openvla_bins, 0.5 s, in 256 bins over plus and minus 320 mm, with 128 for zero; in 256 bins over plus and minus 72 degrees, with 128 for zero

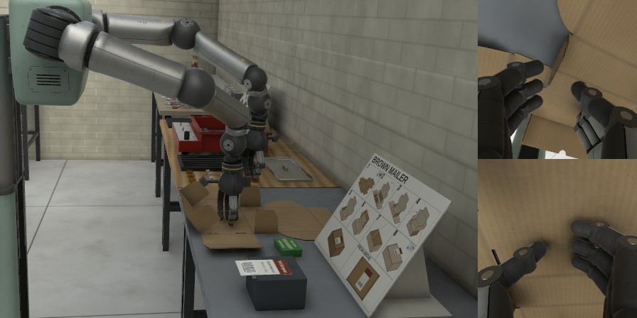R -27 179 1744, -4 97 25, -18 -25 95, 27, tips 0 -21 142, 23 23 144, 0 23 144, -23 23 145. L 39 46 1881, -11 97 23, 50 26 -83, 31, tips 0 25 145, 23 -24 147, 0 -24 146, -23 -24 146. Base. Camera 1415, 5 -97 -24

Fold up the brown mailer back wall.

128 128 128 128 128 128 79 128 128 128 128 128 128 128 128 128 128 128 128 127 148 133 126 157 131 45 128 126 128 128 130 128 128 130 128 128 129 128 128 128 128
